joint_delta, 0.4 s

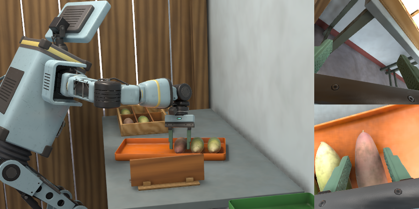R joints 110 92 -85 97 -102 96 134, 360 -634 37, -19 -22 -96, -78 63 1, 56. L joints -39 0 34 143 -68 56 -59, 199 264 -6, 77 -58 -27, -36 -75 56, 110. Torso joints 341. Base. Camera -596 -2115 585, 49 84 -21, 86 -51 -5

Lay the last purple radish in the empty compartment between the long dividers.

R500500500500500500500477 B500500500
